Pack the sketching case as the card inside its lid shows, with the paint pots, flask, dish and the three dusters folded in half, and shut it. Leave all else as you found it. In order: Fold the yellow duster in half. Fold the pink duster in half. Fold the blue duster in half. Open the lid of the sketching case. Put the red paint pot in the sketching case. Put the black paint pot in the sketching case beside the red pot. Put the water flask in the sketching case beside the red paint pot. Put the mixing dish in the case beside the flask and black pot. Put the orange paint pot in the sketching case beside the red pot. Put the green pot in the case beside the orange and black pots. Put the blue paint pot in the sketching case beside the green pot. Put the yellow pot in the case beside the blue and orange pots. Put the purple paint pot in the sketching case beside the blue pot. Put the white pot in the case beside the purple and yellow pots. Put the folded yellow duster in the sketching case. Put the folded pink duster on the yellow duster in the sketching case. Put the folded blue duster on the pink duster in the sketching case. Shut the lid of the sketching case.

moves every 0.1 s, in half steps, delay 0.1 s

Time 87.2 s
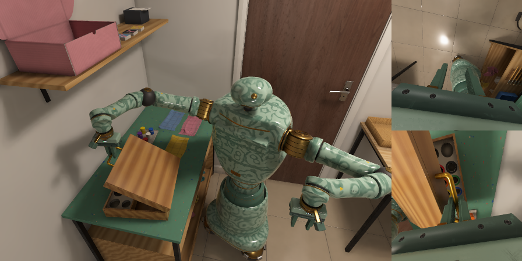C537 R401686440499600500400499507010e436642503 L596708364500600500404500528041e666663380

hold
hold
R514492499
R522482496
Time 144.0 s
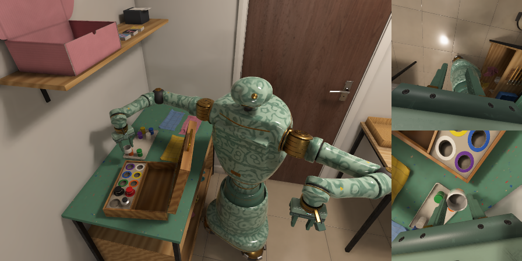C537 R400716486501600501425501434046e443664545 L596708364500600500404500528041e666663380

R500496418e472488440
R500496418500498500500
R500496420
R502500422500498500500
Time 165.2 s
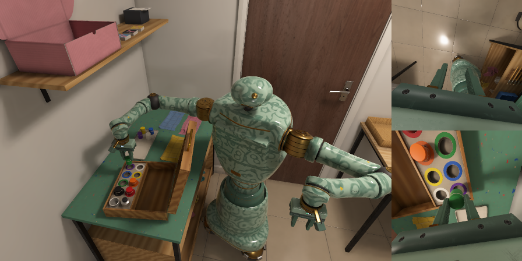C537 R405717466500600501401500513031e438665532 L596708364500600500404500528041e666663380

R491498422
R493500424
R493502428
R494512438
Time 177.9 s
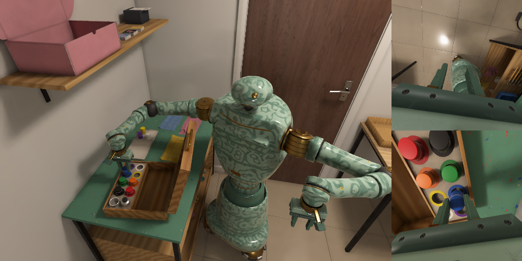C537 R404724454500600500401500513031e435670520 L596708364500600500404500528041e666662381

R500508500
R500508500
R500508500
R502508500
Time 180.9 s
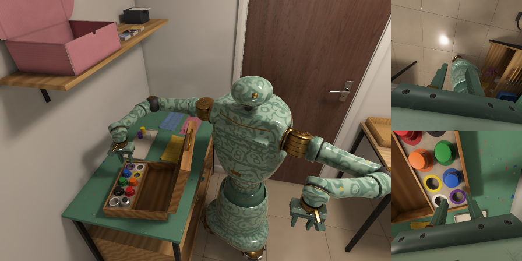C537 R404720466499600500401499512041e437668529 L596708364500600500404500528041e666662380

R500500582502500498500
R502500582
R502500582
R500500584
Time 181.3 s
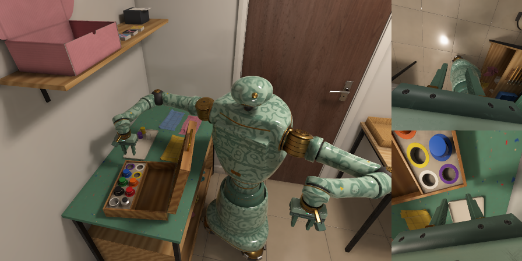C537 R404720484499600500401499512041e443665543 L596708364500600500404500528041e666662381

R502500582
R502500580
R502500582
R502500582
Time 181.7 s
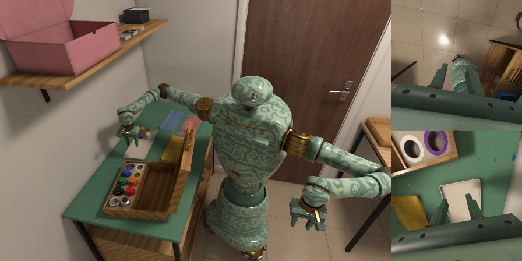C537 R404721502499600500401499512041e451661555 L596708364500600500404500528041e666662381

R500500582
R500500584500502498500e537494536
R502500582e538494533
R502500582e536490530
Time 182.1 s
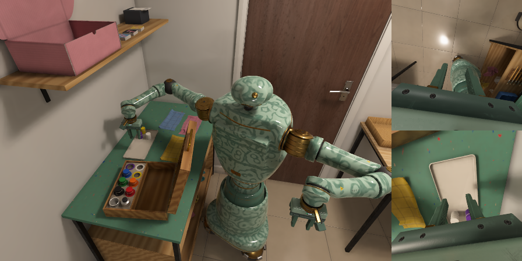C537 R404721520500600500401500512041e459658564 L596708364500600500404500528041e666662381

R502500580
R500498582
R502500582
R502500582
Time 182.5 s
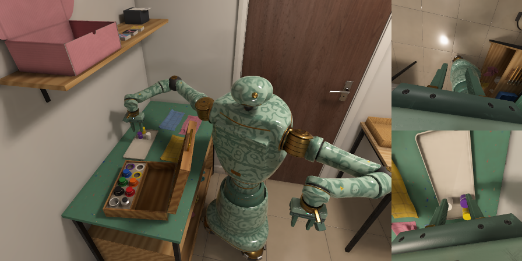C537 R404721537500600500401500512041e466655570 L596708364500600500404500528041e666662381

R502500582e525498516
R502500582
R501508572
R500522558
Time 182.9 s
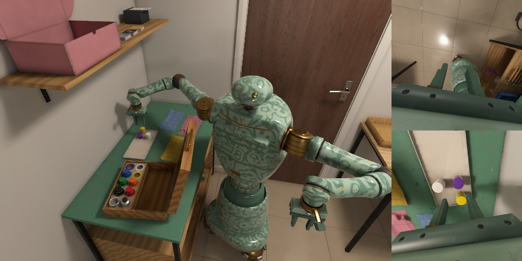C537 R404721555500600500401500512041e472654573 L596708364500600500404500528041e666662381

R501528538
R501522518
R500518506
R500524500
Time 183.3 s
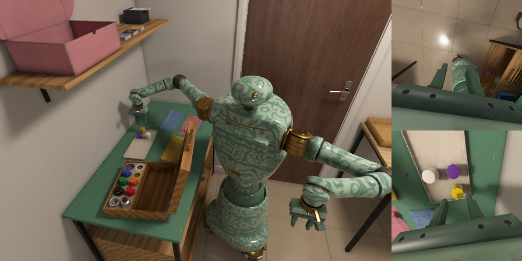C537 R404727562500600500401500512041e473655574 L596708364500600500404500528041e666662381

R500528500
R500528500
R500526502e494516498
R502526502e498516500
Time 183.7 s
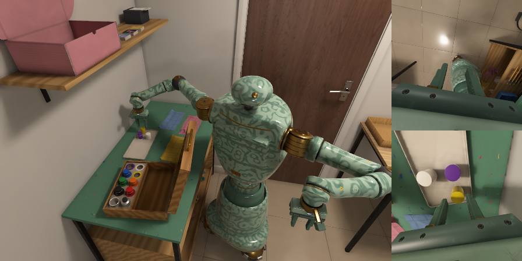C537 R403733562500600500401500512041e472657574 L596708364500600500404500528041e666662381

R502524502
R500518502
R500510500
hold
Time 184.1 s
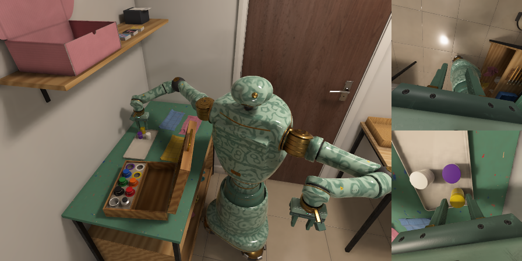C537 R403737562500600500401500512041e472659573 L596708364500600500404500528041e666662381

hold
hold
R500500502500500500460
hold
hold
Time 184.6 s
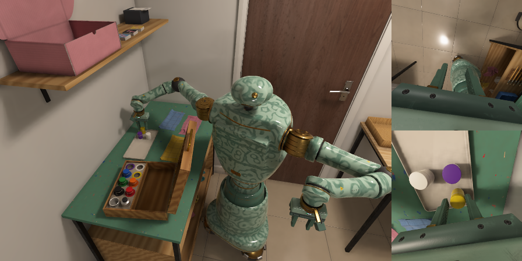C537 R404738562500600500401500513031e472659573 L596708364500600500404500528041e666662381

hold
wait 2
R500480500
R500460500
R500440500
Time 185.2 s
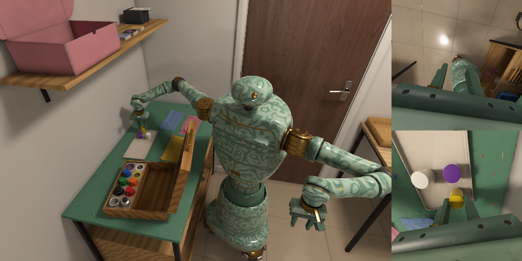C537 R403735562500600500401500512031e472659573 L596708364500600500404500528041e666662380

R500430498e510480503
R501430492
R503440480
R505462460
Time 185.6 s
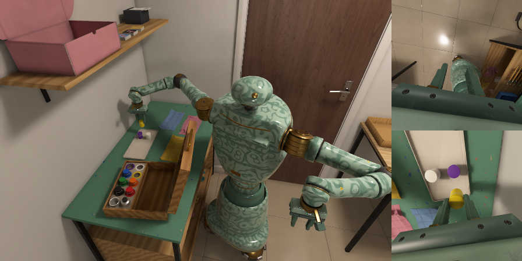C537 R404721561500600501401500512031e474654574 L596708364500600500404500528041e666662380

R508484439
R509496427
R511500423e488510495
R511500423
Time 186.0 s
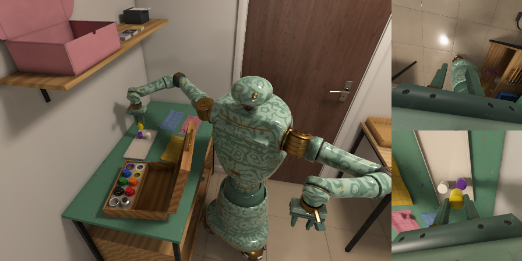C537 R406717548500600501401500512031e473652573 L596708364500600500404500528041e666662380

R511498423
R511500423
R509500423
R509498423
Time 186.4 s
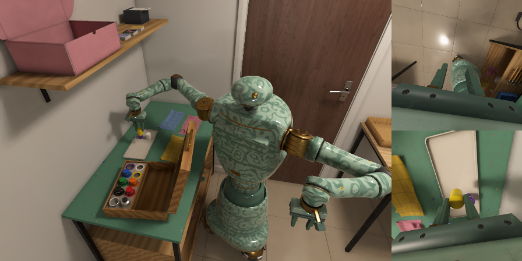C537 R408717531500600501401500512031e469654571 L596708364500600500404500528041e666662380

R511500423
R511500423
R511500423e466520474
R511498423
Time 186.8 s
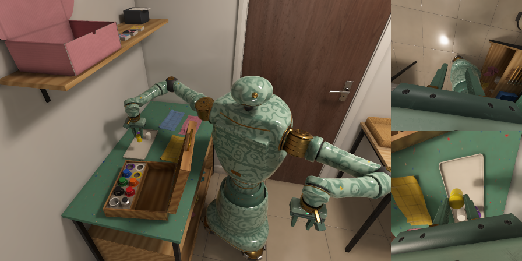C537 R410717514500600501401500512031e462655566 L596708364500600500404500528041e666662380

R510498421498498500500
R511500423
R511500423
R509500423
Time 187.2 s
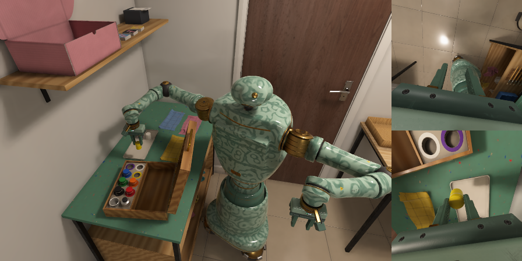C537 R413717497501600500401501512031e453659558 L596708364500600500404500528041e666662380

R509500423
R511498423500500502500
R513498423
R511498423
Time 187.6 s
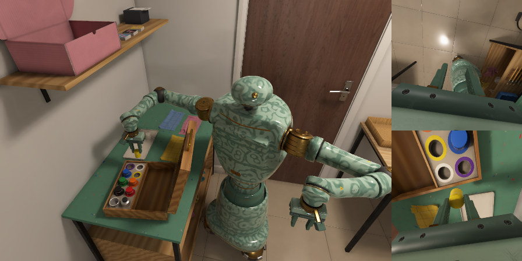C537 R415717480500600500401500512031e445663548 L596708364500600500404500528041e666662380

R509500423
R509500423
R511502425
R509510435
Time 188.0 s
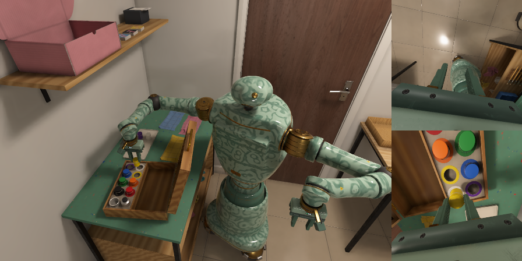C537 R417717463500600500401500512031e438667534 L596708364500600500404500528041e666662380

R506522449
R504530474
R503530492
R502518500
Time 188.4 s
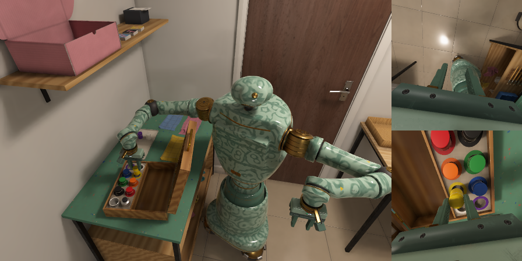C537 R418723454500600500401500512031e436671524 L596708364500600500404500528041e666662380

R500506502
hold
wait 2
R500502502
R498506502
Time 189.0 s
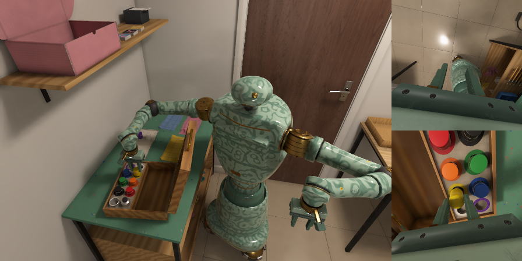C537 R418724454500600500401500512031e436672524 L596708364500600500404500528041e666662381

R498508502
R500508500
R500508500
R500508500
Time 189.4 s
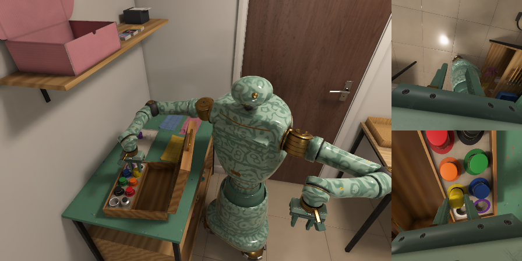C537 R418726454500600500401500512031e436672524 L596708364500600500404500528041e666662381

R500508502
R502508502
R502508502
R502508500
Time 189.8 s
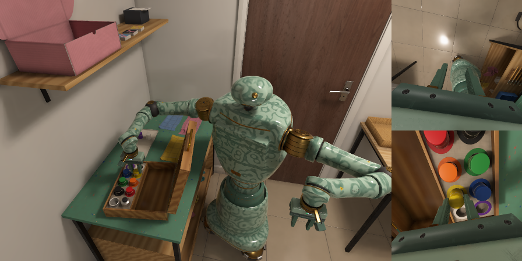C537 R418728454500600500401500512031e436673525 L596708364500600500404500528041e666662381

R500508500
R500508500
R500498500
hold
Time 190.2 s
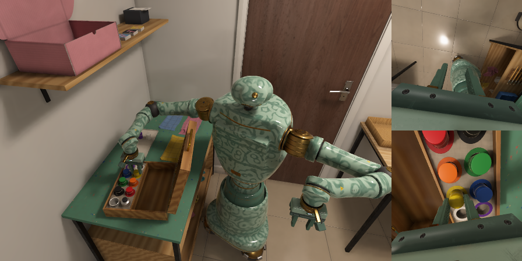C537 R418729454500600500401500512031e436673524 L596708364500600500404500528041e666662381

hold
R502498502
hold
hold
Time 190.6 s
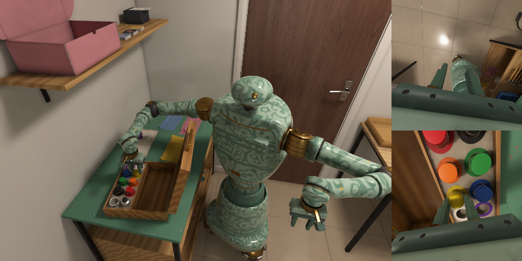C537 R418729454500600500401500512031e436673524 L596708364500600500404500528041e666662381

R502500500500500500510
hold
hold
hold
